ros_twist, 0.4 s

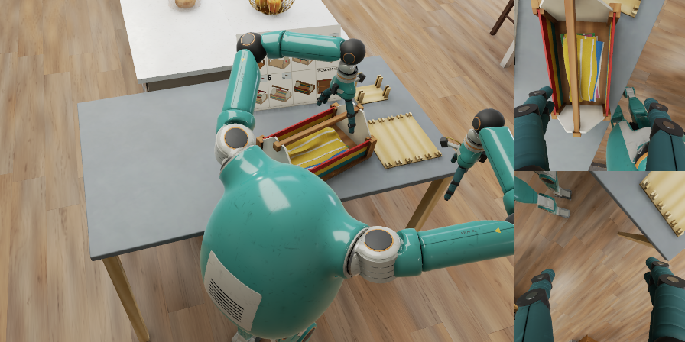R 484 -240 1088, 4 1 -100, 96 29 4, 126, tips 0 -75 146, 12 74 147, -12 74 147. L 406 147 1131, -1 0 -100, -25 -97 1, 126, tips 0 75 146, 12 -74 146, -12 -74 146. Base. Camera -554 -345 2090, 49 41 -77, 68 -73 5

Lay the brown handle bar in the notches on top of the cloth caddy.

right_twist: {linear: {x: 0.000, y: 0.000, z: 0.000}, angular: {x: 0.00, y: 0.00, z: 0.00}}
right_gripper: {position: 0.126}
right_thumb: {thumb_x: 0.000, thumb_y: 0.000, thumb_z: 0.000}
right_index: {index_x: 0.000, index_y: 0.000, index_z: 0.000}
right_middle: {middle_x: 0.000, middle_y: 0.000, middle_z: 0.000}
left_twist: {linear: {x: -0.026, y: -0.082, z: 0.029}, angular: {x: 0.00, y: 0.00, z: 0.00}}
left_gripper: {position: 0.126}
left_thumb: {thumb_x: 0.000, thumb_y: 0.000, thumb_z: 0.000}
left_index: {index_x: 0.000, index_y: 0.000, index_z: 0.000}
left_middle: {middle_x: 0.000, middle_y: 0.000, middle_z: 0.000}
cmd_vel: {linear: {x: 0.000, y: 0.000}, angular: {z: 0.000}}
